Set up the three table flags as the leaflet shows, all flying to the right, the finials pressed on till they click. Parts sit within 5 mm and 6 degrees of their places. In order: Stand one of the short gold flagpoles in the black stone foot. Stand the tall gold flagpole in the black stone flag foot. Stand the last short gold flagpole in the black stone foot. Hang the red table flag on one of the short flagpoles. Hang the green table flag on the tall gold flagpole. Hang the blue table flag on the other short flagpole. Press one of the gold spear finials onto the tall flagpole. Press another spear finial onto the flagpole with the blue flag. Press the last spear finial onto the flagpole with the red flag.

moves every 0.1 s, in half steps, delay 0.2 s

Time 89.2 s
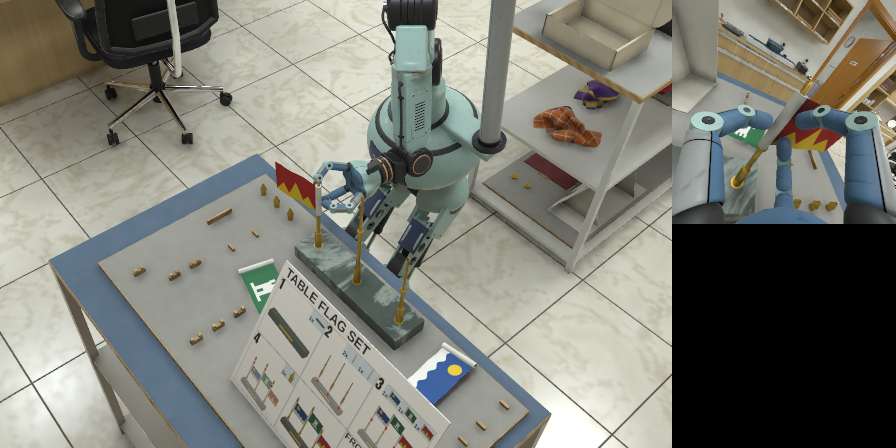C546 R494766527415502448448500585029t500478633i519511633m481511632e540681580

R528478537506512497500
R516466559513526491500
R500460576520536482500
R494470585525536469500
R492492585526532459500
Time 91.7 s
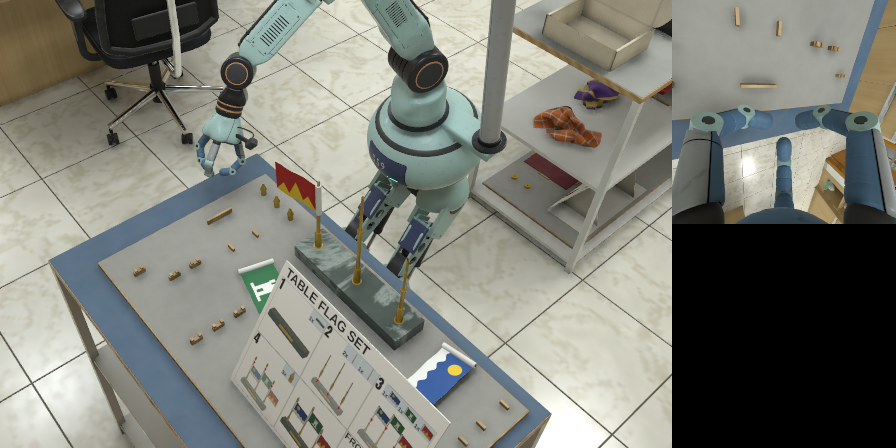C546 R428780555479589460420461454029t500478633i519511633m481511632e508678611

R465520447517412512500
R471526449515412513500
R477534448513410513500
R485540447511414511500
R491540453509422509500
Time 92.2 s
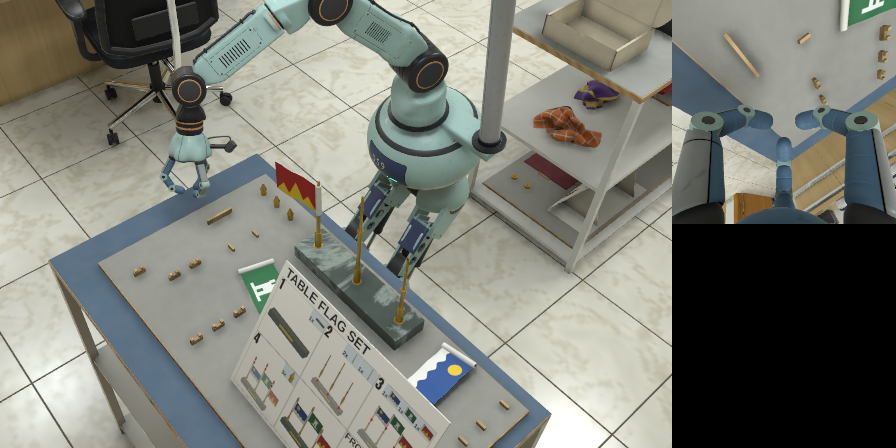C546 R420786542501594467487468406029t500478633i519511633m481511632e491697600

R498536460507434507500
R501526472503454506500
R502518484500472502500
R499508494500488500500
hold
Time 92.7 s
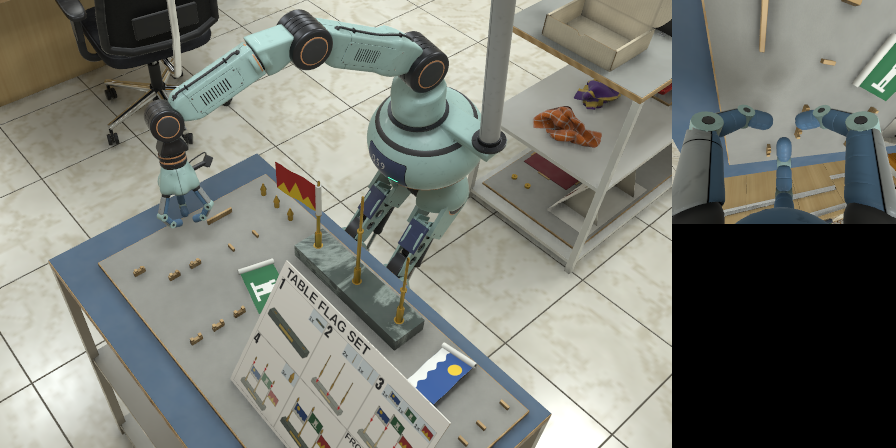C546 R420795532511597476540474412029t500478633i519511633m481511632e484713592

hold
hold
B500501500
B498505500
B496512500
B494518500
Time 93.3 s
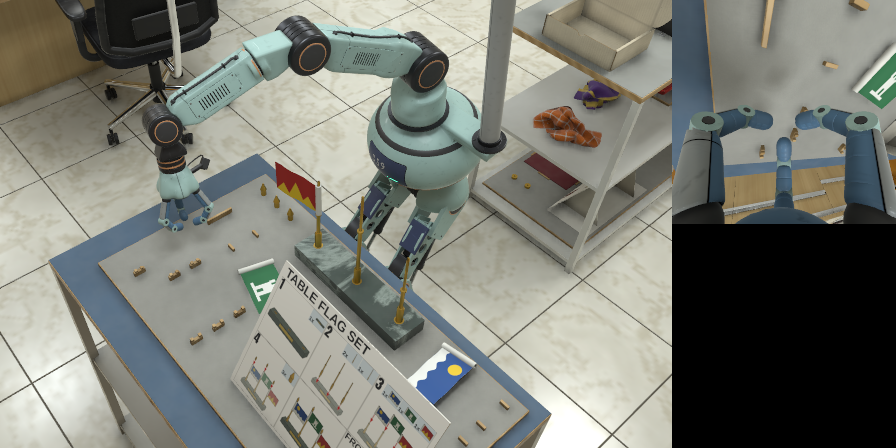C546 R420795532511596476541474413029t500478633i519511633m481511632e484714591

R504498498 B493523500
B492528500
B491531500
B489534500
B489535500
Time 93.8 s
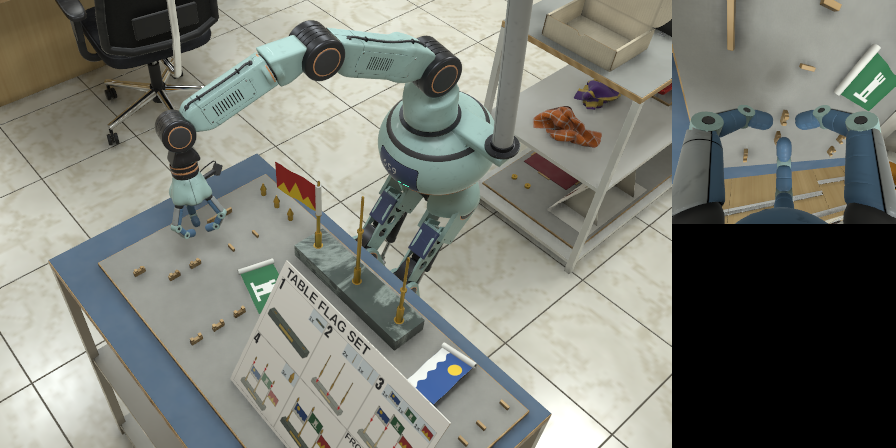C546 R430795526511596476541474412029t500478633i519511633m481511632e496714584

B489535500
B490533500
B490531500
B491528501
B492524501
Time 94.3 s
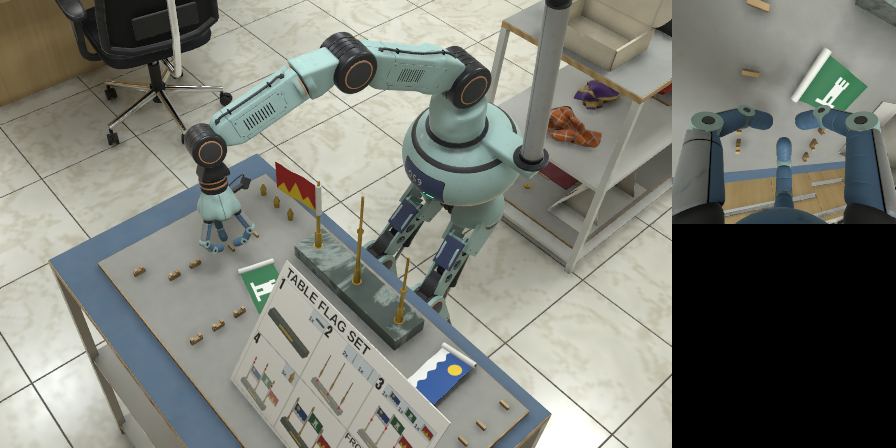C546 R447795515511597476541474412029t500478633i519511633m481511632e513714573

B494519500
B496513499
B498506500
hold
hold
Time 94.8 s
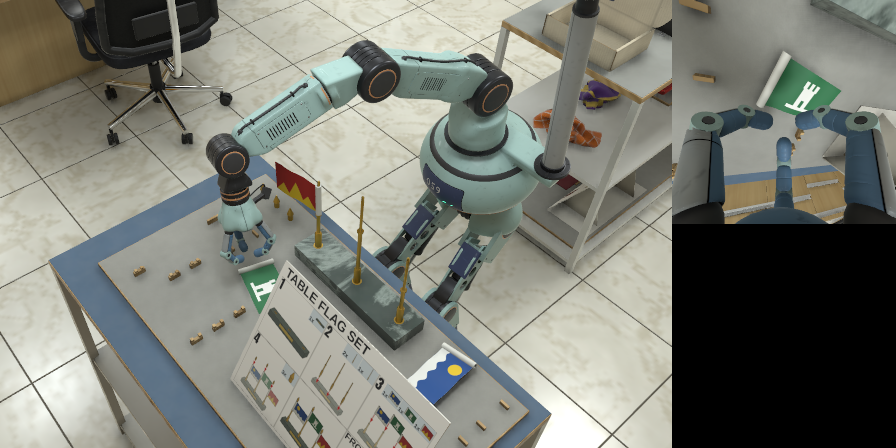C546 R457795509511597476541474412029t500478633i519511633m481511632e521714568

hold
hold
hold
hold
hold
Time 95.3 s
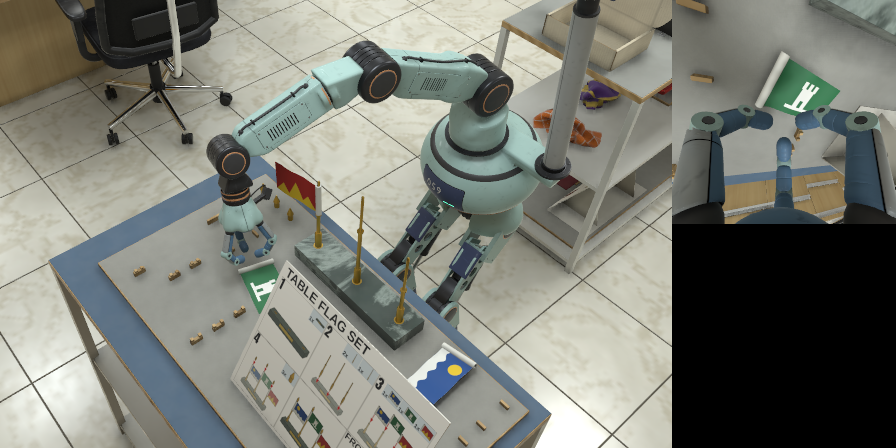C546 R456795509511597476541474413029t500478633i519511633m481511632e521714568

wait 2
R500508504
R501518506502500500500
R501534512502500502500
R504546516504500502500
R504548516504500502500
R503548510502500502500
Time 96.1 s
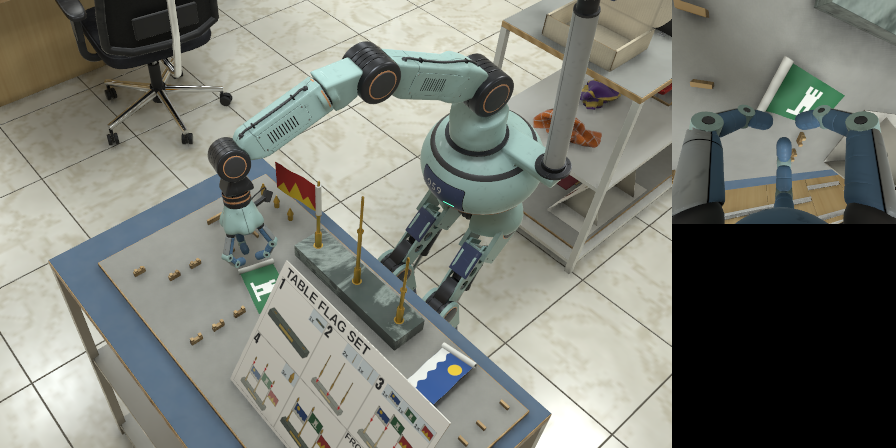C546 R457800511511597477541475412029t500478633i519511633m481511632e520715569

R504540502502500502500
R504532496
R503522494
R503514494
hold
